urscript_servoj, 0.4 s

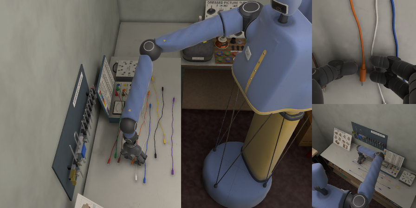R joints 79 6 -112 67 -65 -1 9, 822 73 804, -1 0 -100, -81 59 1, 22, tips 0 -23 158, 15 22 160, -15 21 160. Torso joints 866. Base. Camera 898 1048 2503, -14 -62 -77, -97 24 -2
servoj([1.3783, 0.0973, -1.9555, 1.1700, -1.1304, -0.0214, 0.1640])
rq_move(218)
set_thumb([0.000, -0.023, 0.158])
set_index([0.015, 0.022, 0.160])
set_middle([-0.015, 0.021, 0.160])
set_torso([0.866])
set_base([0.000, 0.000, 0.0000])

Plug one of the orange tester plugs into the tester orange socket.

servoj([1.3745, 0.0968, -1.9575, 1.1668, -1.1269, -0.0240, 0.1620])
rq_move(230)
set_thumb([0.000, -0.018, 0.158])
set_index([0.015, 0.018, 0.160])
set_middle([-0.015, 0.017, 0.160])
